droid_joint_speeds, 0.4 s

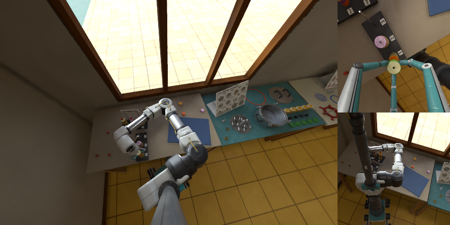R joints 79 13 -85 116 -99 98 97, 293 80 152, 0 0 -100, -100 -9 0, 36, tips 0 -23 199, 21 13 199, -21 12 199. Torso joints 447. Base. Camera 35 -40 1094, 40 -26 -88, -55 -83 0

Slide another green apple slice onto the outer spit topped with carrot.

[-0.08, 0.02, -0.08, -0.02, -0.11, -0.07, -0.03, 0.88, 0.000, 0.000, 0.000, 0.000, 0.000, 0.000, 0.000, 0.000, 0.000, 0.000, 0.000, 0.000, 0.000]
